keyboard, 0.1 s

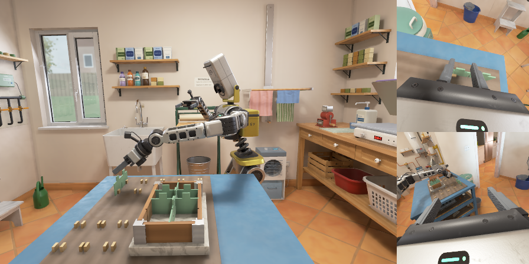R -103 79 1533, -46 17 -87, -88 0 47, 110. L -335 295 850, -79 61 0, 1 0 100, 38. Base. Camera 403, 0 17 99, 100 2 0

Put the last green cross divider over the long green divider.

L> a2 f3
